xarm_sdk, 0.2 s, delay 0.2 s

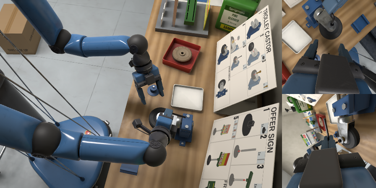R 617 42 158, 10 86 -50, -6 -50 -86, 5. L 542 114 135, 33 -41 -85, -79 -62 -1, 70. Base. Camera 615 -342 962, -13 48 -87, 98 21 -3
right.set_servo_cartesian([616.8, 42.3, 157.5, -120.2, 0.0, -6.6])
right.set_gripper_position(49)
left.set_servo_cartesian([541.7, 113.8, 135.0, -179.7, -32.1, -52.0])
left.set_gripper_position(635)
base.move(0.0, 0.0, 0.0)

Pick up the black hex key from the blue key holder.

right.set_servo_cartesian([615.5, 42.1, 154.8, -120.2, 0.0, -6.6])
right.set_gripper_position(1)
left.set_servo_cartesian([541.4, 113.7, 135.2, -179.6, -32.1, -52.0])
base.move(-0.1, -0.1, 0.0)
